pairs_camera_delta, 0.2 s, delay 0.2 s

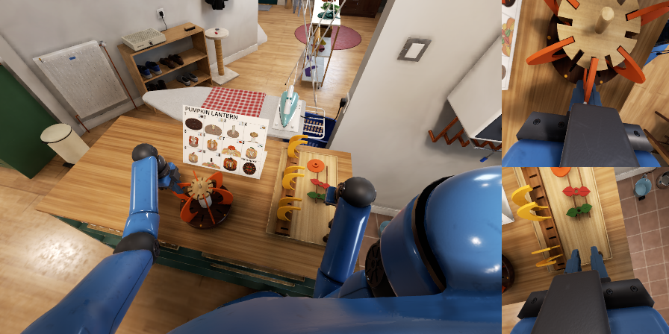R 287 123 725, 11 28 95, 95 24 -18, 22. L -293 92 862, 26 60 76, -7 80 -60, 10. Base. Camera 1740, 0 -60 -80

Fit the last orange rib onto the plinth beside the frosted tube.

R: position x=+0 y=+0 z=+0 | L: position x=+1 y=+6 z=+6 grip=-10 | base forward=+0 left=+0 turn_left=+0.0
